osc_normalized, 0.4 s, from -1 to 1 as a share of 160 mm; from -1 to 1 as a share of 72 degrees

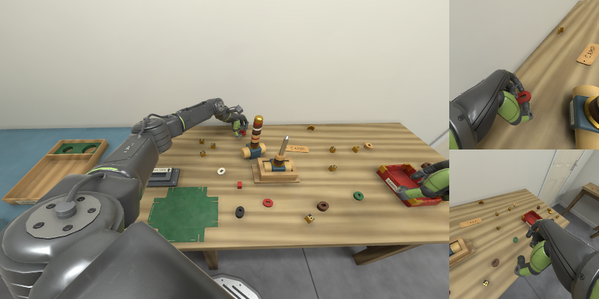R 482 -172 235, 16 35 -92, 91 -42 0, 30, tips 16 16 107, 16 77 108, 6 44 74, -10 40 66, -22 40 59. L 670 319 20, 0 -38 -92, -100 2 0, 14, tips 17 -25 106, 18 -65 108, 6 -44 67, -10 -40 60, -21 -39 54. Base. Head 34 45. Camera 91 45 554, 59 39 -71, 55 -83 0

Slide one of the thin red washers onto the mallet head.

[0.000, 0.000, 0.000, 0.000, 0.000, 0.000, 0.38, 0.000, 0.000, 0.000, 0.000, 0.000, 0.000, 0.000, 0.000, 0.000, 0.000, 0.000, 0.000, 0.000, 0.000, 0.000, -0.048, -0.063, 0.535, 0.001, 0.000, 0.094, 1.00, 0.000, -0.013, -0.001, 0.000, 0.002, -0.006, 0.000, -0.007, -0.012, 0.000, -0.006, -0.003, -0.003, -0.008, -0.007, 0.000, 0.000, 0.000, 0.000, 0.000]
